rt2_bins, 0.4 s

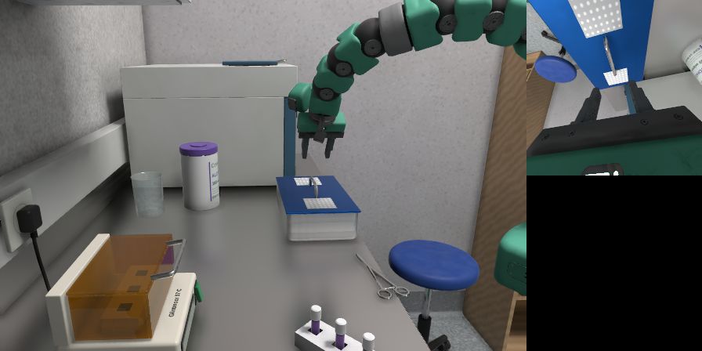R 521 348 194, 46 -23 -86, 46 89 0, 50. Camera -286 979 438, 83 -48 -29, -50 -86 -1

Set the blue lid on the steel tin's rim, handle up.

1 128 128 128 128 128 128 139
